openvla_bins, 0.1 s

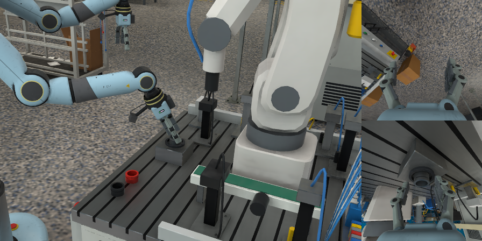R -17 50 1281, 42 77 49, -24 -42 87, 60. L -250 -322 1676, -5 91 42, -37 -41 84, 104. Camera 661, 5 -91 -42

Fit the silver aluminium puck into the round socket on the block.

127 127 127 128 128 128 148 128 128 128 128 128 128 255
